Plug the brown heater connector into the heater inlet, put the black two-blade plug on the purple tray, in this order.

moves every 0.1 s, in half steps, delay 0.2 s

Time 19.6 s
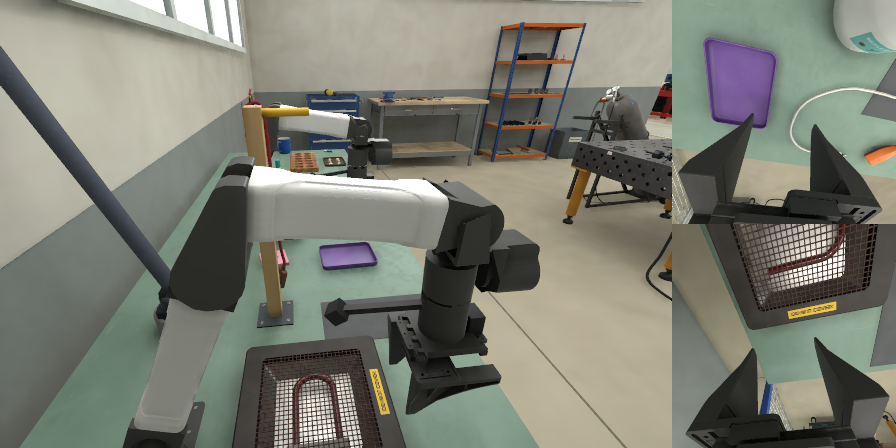C526 R522602320500600500486500599075 L504604468500600500487500599075

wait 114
L493496488494510492496
L487492473488522484492
L482488463484528478500
L481486459482530476496
L481486459482530476500
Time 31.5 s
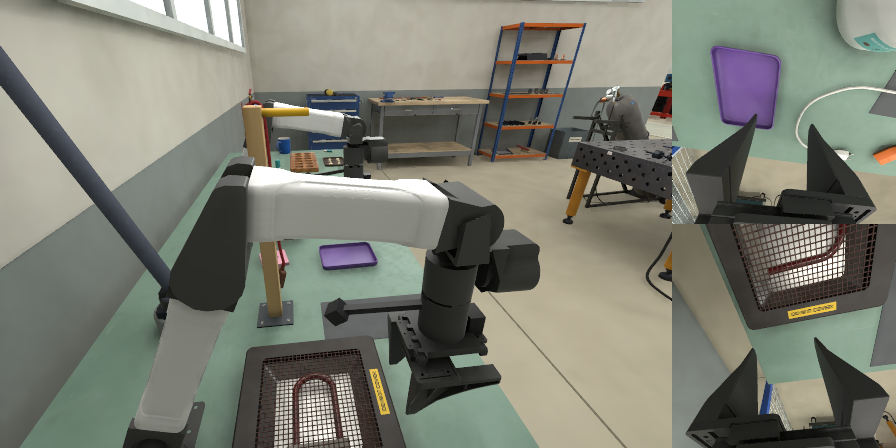C526 R522602320500600500488500599075 L502603465506600495496506600067

L481488461484532476496
L479488460484532476500
L477488460484530476496
L479488460482530476500
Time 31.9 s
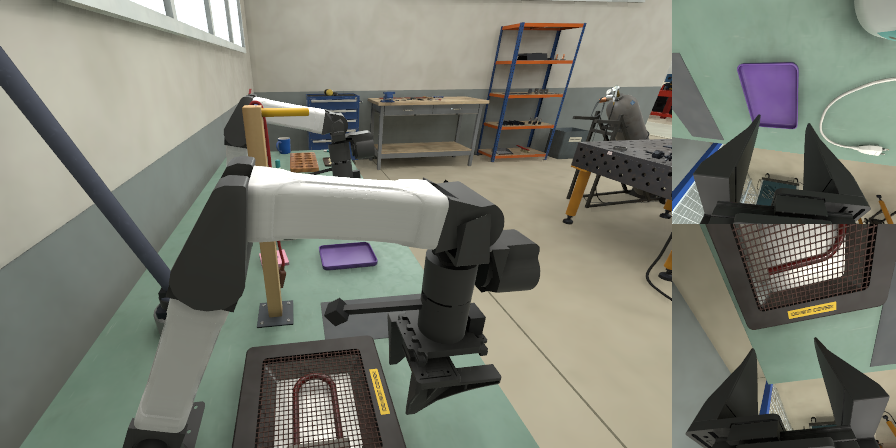C526 R522602320500600500487500599075 L499601459517597483514515598059

L481490459482530478496
L481488459482530478500
L479486460484530476496
L478486462484530476500
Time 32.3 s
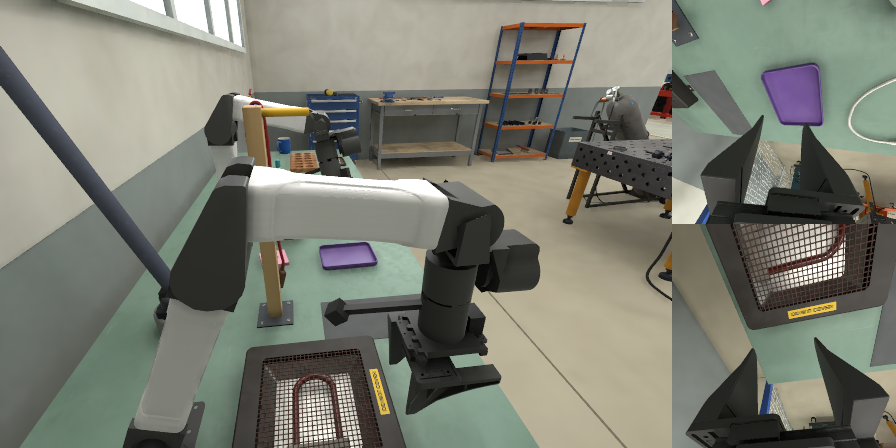C526 R522602320500600500485500599075 L494599450527590466538523590051

L478488462482530476496
L479488460482530476500
L477488458482532476496
L477490460484530476500
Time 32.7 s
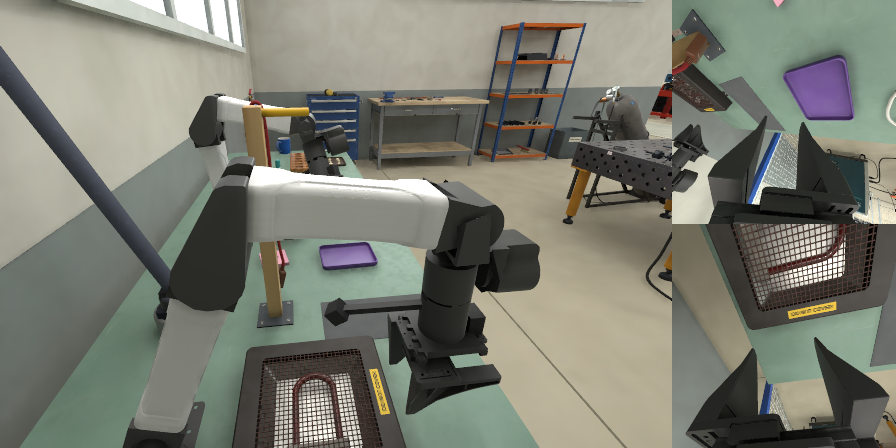C526 R522602320500600500481500598075 L491596444531582452555525579043

L475492457484530476500
L474498455482530476500
L471504451482530478495
L470508449482530478500
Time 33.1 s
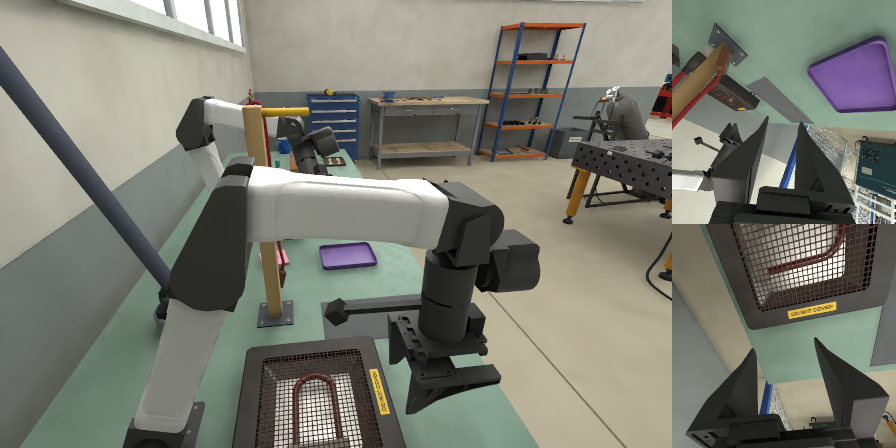C526 R522602320500600500485500599075 L485594435532570436575523562039

L468510448484532476497
L468508446484532476500
L468508446482530476500
L466508446482530476500
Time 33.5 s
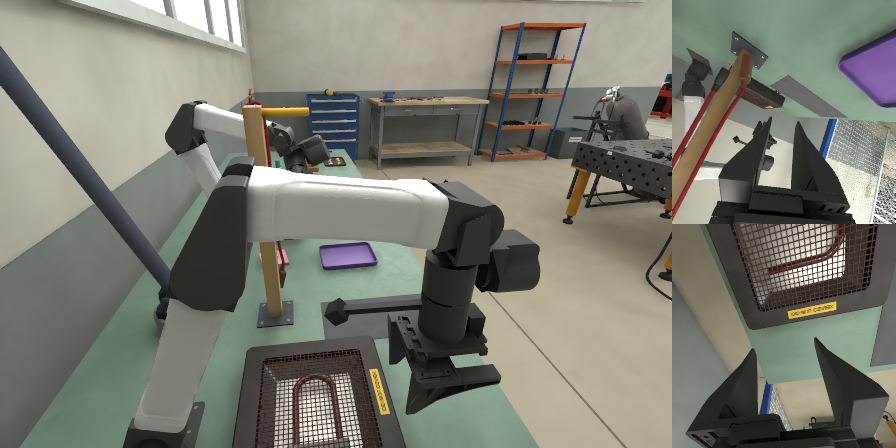C526 R522602320500600500485500599075 L480596427528559424587518546031

L466510448482530476495
L465510450482530476500
L468510453484530478500
L479506466490520484500
